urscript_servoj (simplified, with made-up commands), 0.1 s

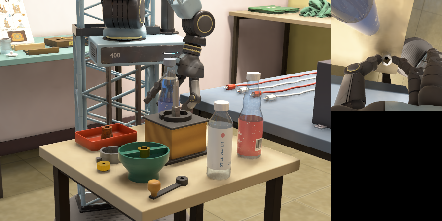R joints 25 41 57 143 99 -51 70, 442 90 857, 12 -26 -96, -87 -49 3, 23, tips 0 -24 175, 30 111 168, 0 21 178, -30 107 171. Torso joints 494. Camera 2004 -420 1318, -92 28 -27, 28 96 1
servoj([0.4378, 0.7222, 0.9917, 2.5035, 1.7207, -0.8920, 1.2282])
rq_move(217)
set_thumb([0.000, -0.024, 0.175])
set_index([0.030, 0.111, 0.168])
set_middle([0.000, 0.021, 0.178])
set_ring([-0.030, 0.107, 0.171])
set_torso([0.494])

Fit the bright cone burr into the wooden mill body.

servoj([0.4384, 0.7212, 0.9927, 2.5037, 1.7217, -0.8920, 1.2275])
rq_move(242)
set_thumb([0.000, -0.006, 0.168])
set_index([0.030, 0.105, 0.171])
set_middle([0.000, -0.007, 0.165])
set_ring([-0.030, 0.108, 0.170])
